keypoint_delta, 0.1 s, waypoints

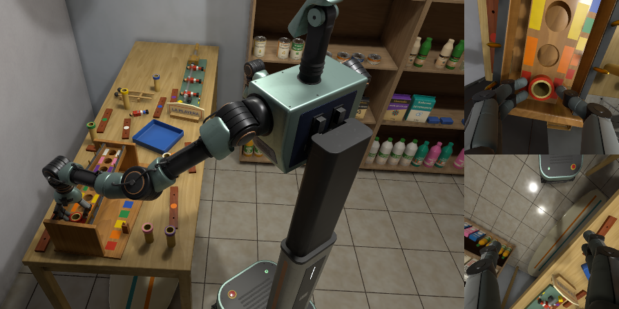R 139 1010 1411, 0 100 0, -81 0 -59, 126, tips 0 -75 146, 12 74 147, -12 74 147. L -511 1077 819, -1 100 0, 100 1 6, 45, tips 0 32 145, 12 -31 147, -12 -30 146. Base. Camera 1260, 4 67 74, 100 -5 0

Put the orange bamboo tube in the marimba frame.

R501500500500500500500500500 L500472503506499498497500497t500500500i500501500m500499500 B500500500
